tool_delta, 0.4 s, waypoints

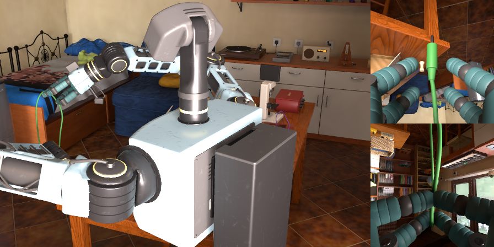R -387 358 1134, -86 50 -12, 14 0 -99, 0, tips 19 -5 109, 19 7 109, -19 7 129, -19 -6 129. L -385 650 1148, -12 76 63, -99 -4 -14, 28, tips 19 22 131, 19 -22 131, -19 -22 131, -19 21 131. Base. Camera 1650, 0 36 93, 100 0 0

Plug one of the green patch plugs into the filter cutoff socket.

R500500500t500513489i500480479m500497499r500503499 L504500496500500500501t500500499i500499500m500500500r500500500 B500500500
